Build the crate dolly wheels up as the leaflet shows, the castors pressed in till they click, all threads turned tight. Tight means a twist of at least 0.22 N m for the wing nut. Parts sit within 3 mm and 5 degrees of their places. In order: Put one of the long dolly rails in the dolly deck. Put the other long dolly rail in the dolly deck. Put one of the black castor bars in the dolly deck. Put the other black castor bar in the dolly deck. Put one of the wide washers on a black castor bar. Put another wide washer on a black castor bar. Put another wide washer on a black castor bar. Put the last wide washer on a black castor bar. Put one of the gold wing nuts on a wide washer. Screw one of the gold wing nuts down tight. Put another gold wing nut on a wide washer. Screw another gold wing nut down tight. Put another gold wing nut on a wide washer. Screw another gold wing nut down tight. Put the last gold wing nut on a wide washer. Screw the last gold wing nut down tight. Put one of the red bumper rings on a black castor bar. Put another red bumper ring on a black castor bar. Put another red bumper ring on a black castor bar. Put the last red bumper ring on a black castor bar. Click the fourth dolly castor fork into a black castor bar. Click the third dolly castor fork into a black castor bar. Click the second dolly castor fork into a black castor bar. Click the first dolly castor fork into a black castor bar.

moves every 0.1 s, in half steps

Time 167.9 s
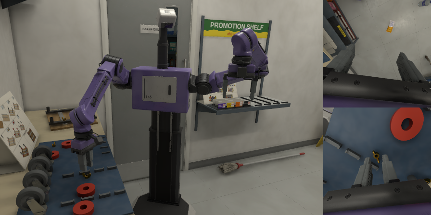C515 R425621454500600500462500408025e440524525 L576549470500600500598500480094e619525535

R504550502500502500500
R501552502
R501548502
R500536500500500500500
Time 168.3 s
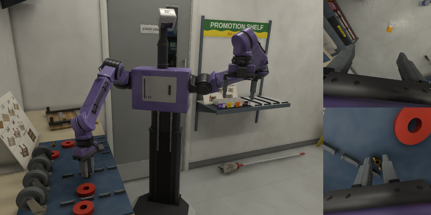C515 R426629454500600500461500408025e440529523 L576549470500600500598500480094e619525535

R500526500
R500516500
hold
hold
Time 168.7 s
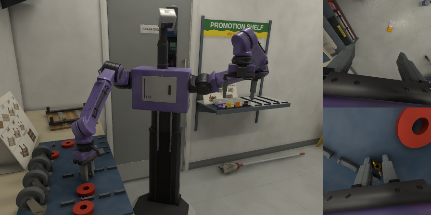C515 R426633454500600500461500408025e440531522 L576549470500600500598500480094e619525535

R500500500500500500475
hold
hold
hold
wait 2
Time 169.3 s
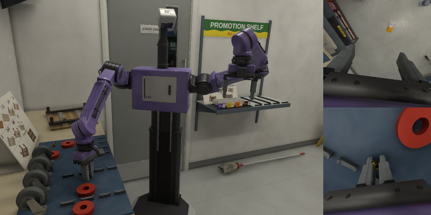C515 R426633454500600500461500408015e440531522 L576549470500600500598500480094e619525535

R500484500
R497468503
R485448510500502500500
R468440521
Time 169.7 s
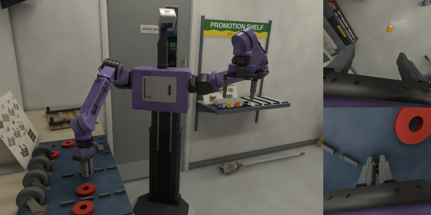C515 R425629454500600500461500408015e440528523 L576549470500600500598500480094e619525535

R441436538
R414440556
R391448572
R376456585502502499500
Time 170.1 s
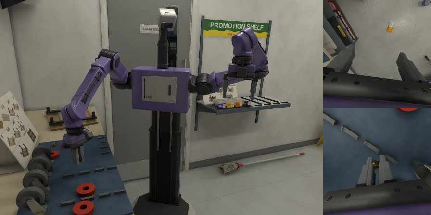C515 R411619463500600500461500408015e435518528 L576549470500600500598500480094e619525535

R369464593
R366470598503504500500
R368478601
R371482607
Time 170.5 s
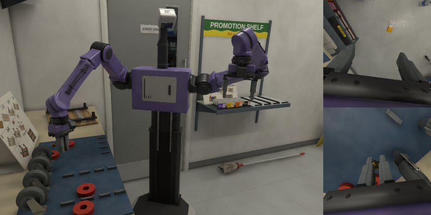C515 R390614478500600500459500409015e425509535 L576549470500600500598500480094e619525535

R374486612501502502500
R378488616500504500500
R383490623
R390492628500504500500
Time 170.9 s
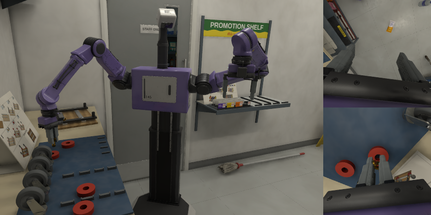C515 R371612496500600500458500409015e414503543 L576549470500600500598500480094e619525535

R399494633
R408496641501504502500
R420498647
R431498653501504502500
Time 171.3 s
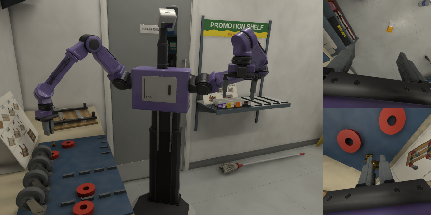C515 R356611519500600500456500410015e406499554 L576549470500600500598500480094e619525535

R445498658501504502500
R459500662
R471500665502504499500
R484500667502504499500e489476573
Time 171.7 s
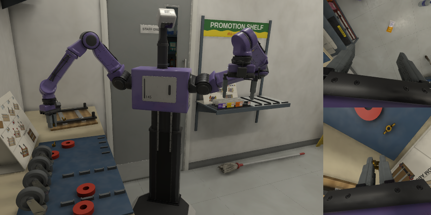C515 R350611541500600500455500411015e401495567 L576549470500600500598500480094e619525535

R496500667e506476552
R505502668503504500500e515480529
R514500666e518484513
R519500667503504500500e515490506
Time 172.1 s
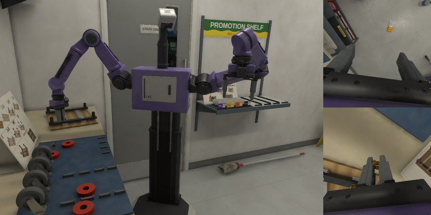C515 R350612571500600500453500412015e402491575 L576549470500600500598500480094e619525535

R525498665e510494502
R531500665e502500499
R535500664500502500500e492506496
R538500662e480512498
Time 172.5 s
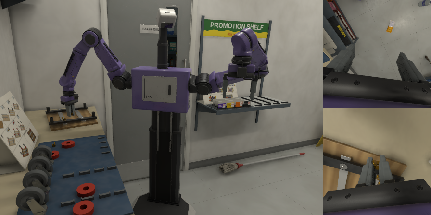C515 R354612594501600500452500412015e402491576 L576549470500600500598500480094e619525535

R538500652501504502500e472518497
R537502638e465524498
R529502613e462526497
R524506586e465526498
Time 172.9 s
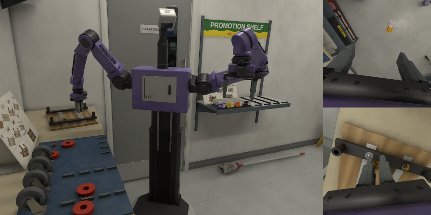C515 R361612618500600500450500413015e397494576 L576549470500600500598500480094e619525535

R513512554e469524500
R507520528e473522499
R502516512
R501510504
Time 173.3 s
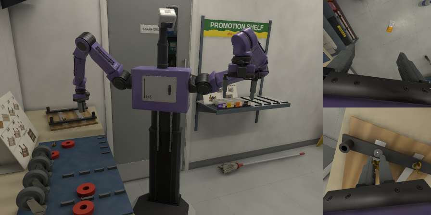C515 R362615623500600500450500413015e393497576 L576549470500600500598500480094e619525535

hold
hold
hold
R505510493
R508522488
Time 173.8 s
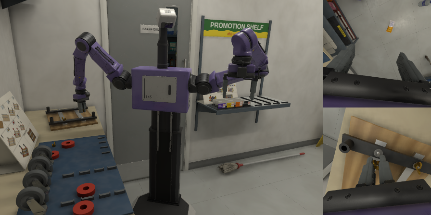C515 R362615623500600501450500413015e392498576 L576549470500600500598500480094e619525535

R510532487
R510538490e481516502
R506534495e479520496
R503528497e481522492
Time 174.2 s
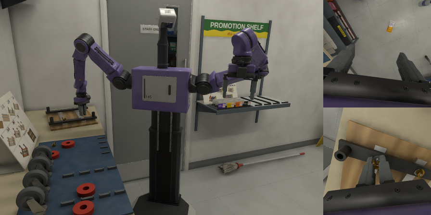C515 R363621621500600500450500413015e390500577 L576549470500600500598500480094e619525535

R502520499
R500516500500504500500
R499510498500524500500
R497506497500548500500
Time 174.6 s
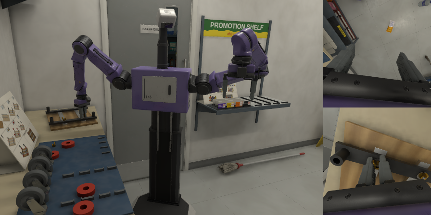C515 R363624621500600500448500415015e388502576 L576549470500600500598500480094e619525535

R496504495500582500500
R495504494500606500500
R493504495500610500500
R495504497500596500500
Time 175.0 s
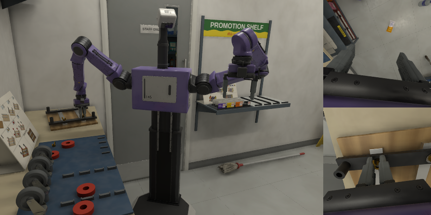C515 R363624621500600501418500443015e387504573 L576549470500600500598500480094e619525535

R496504498500564500500
hold
R499504498500514500500
hold
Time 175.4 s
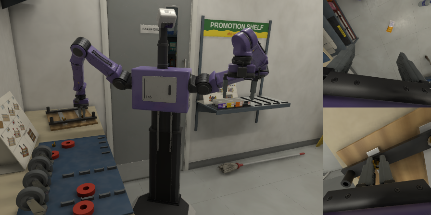C515 R362624621500600500403500475015e387505572 L576549470500600500598500480094e619525535

hold
hold
R499504498500500500526
hold
